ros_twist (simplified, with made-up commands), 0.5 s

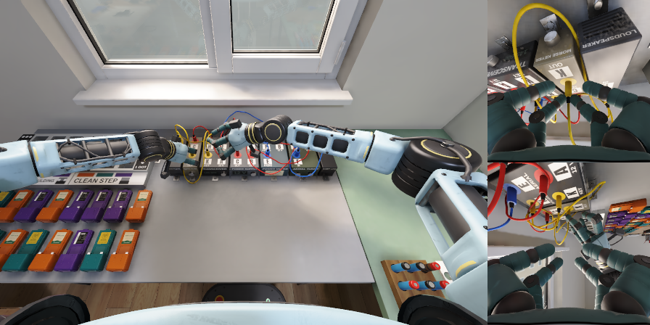R 553 91 188, 30 82 -50, -94 34 0, 33, tips 19 -24 109, 19 25 109, -19 17 131, -19 -17 131. L 577 209 86, 55 -18 -82, 34 94 2, 32, tips 19 24 109, 19 -24 109, -19 -10 133, -19 9 132. Base. Head 0 53. Camera 125 0 636, 60 0 -80, 0 -100 0

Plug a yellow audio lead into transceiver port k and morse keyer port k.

right_twist: {linear: {x: 0.001, y: -0.001, z: 0.000}, angular: {x: 0.00, y: 0.00, z: 0.00}}
right_gripper: {position: 0.032}
right_thumb: {thumb_x: 0.000, thumb_y: 0.000, thumb_z: 0.000}
right_index: {index_x: 0.000, index_y: 0.000, index_z: 0.000}
right_middle: {middle_x: 0.000, middle_y: 0.000, middle_z: 0.000}
right_ring: {ring_x: 0.000, ring_y: 0.000, ring_z: 0.000}
left_twist: {linear: {x: 0.001, y: 0.001, z: -0.003}, angular: {x: 0.00, y: 0.00, z: 0.00}}
left_gripper: {position: 0.032}
left_thumb: {thumb_x: 0.000, thumb_y: 0.000, thumb_z: 0.000}
left_index: {index_x: 0.000, index_y: 0.000, index_z: 0.000}
left_middle: {middle_x: 0.000, middle_y: 0.012, middle_z: -0.008}
left_ring: {ring_x: 0.000, ring_y: -0.007, ring_z: -0.004}
cmd_vel: {linear: {x: 0.000, y: 0.000}, angular: {z: 0.000}}
head: {pan: 0.00, tilt: 0.00}
